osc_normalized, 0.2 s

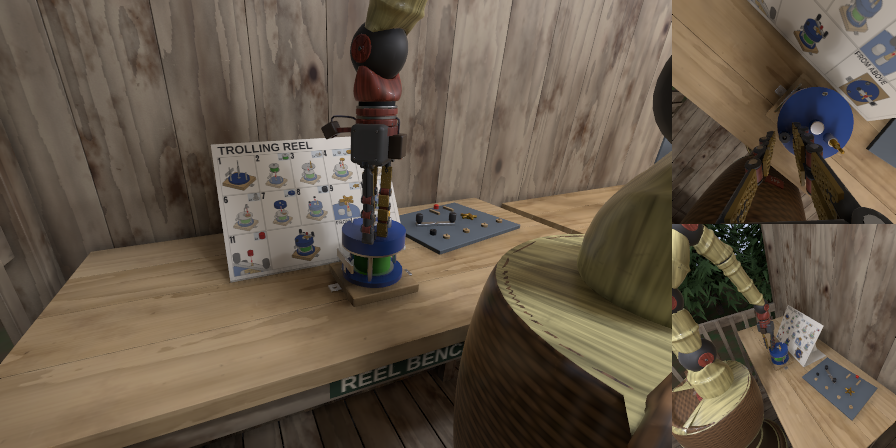R 395 70 142, 0 1 -100, 50 -86 -1, 27. Camera 9 408 361, 77 -52 -38, -56 -83 -1

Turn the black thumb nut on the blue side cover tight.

[0.000, -0.006, 0.004, -0.002, -0.013, 0.660, 0.58]
